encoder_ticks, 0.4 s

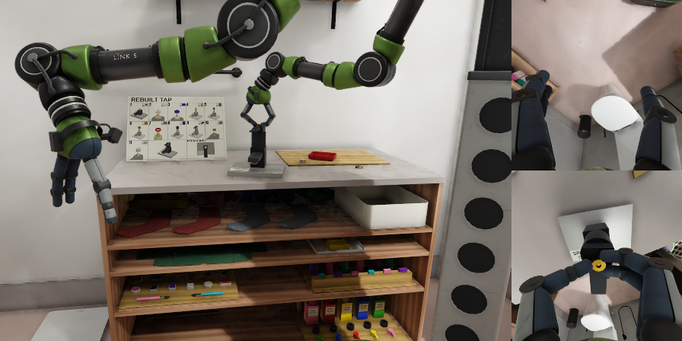R joints 0 16 83 17 -63 154, 633 -195 170, 0 0 -100, -92 -39 0, 10, tips 0 -14 128, 12 12 130, -12 14 130. L joints 41 32 52 -27 -114 -45, 442 593 129, 0 0 -100, -100 0 0, 126, tips 0 75 145, 12 -74 147, -12 -74 147. Torso joints 782. Base. Camera -142 906 344, 56 -79 -24, -81 -58 1
2052,2234,2995,2237,1332,3798,10,0,-14,128,12,12,130,-12,14,130,2512,2416,2635,1738,753,1533,126,0,75,145,12,-74,147,-12,-74,147,782,0,0,2048

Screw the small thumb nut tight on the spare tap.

2099,2311,2882,2484,1085,3261,18,0,-18,128,12,16,129,-12,18,130,2512,2417,2634,1738,754,1533,126,0,75,145,12,-74,147,-12,-74,147,782,0,0,2048
